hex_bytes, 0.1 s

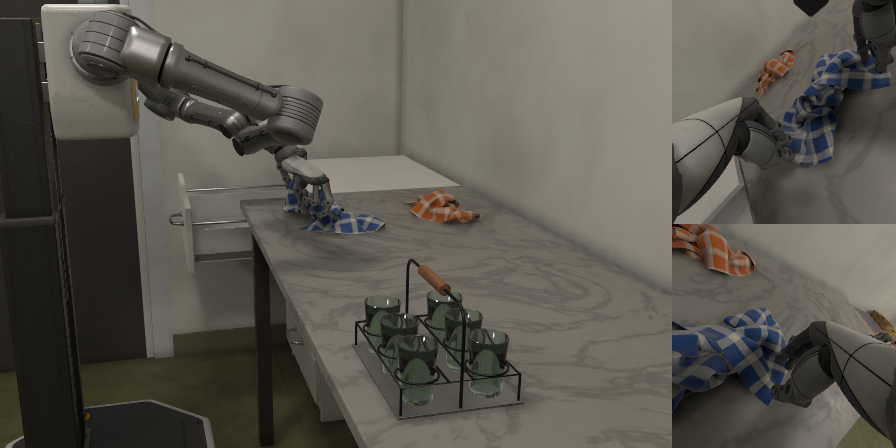R -60 471 1840, 0 100 -1, 88 -1 -48, 32, tips 15 27 134, 26 75 135, 7 75 135, -11 43 72. L -127 445 2065, 1 100 0, -100 1 4, 0, tips 17 -44 135, 26 -53 135, 8 -52 136, -11 -47 61. Base. Camera 1319, 0 26 96, 100 0 0

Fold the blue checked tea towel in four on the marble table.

803801811800800800B1F800800800800800800800800800800800800800800800800800800FFF800800800800800800800800800800800800800800800
